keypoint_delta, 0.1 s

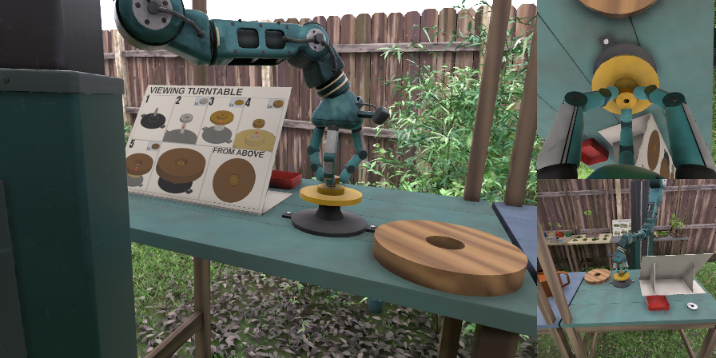R 127 142 678, -3 100 -1, -98 -3 -19, 28, tips 0 -23 152, 18 11 152, -20 12 153. Base. Camera 239, 1 22 98, 100 -3 0

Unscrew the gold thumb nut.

R501500497502501492491499515t500499499i501501499m500500499 B500500500
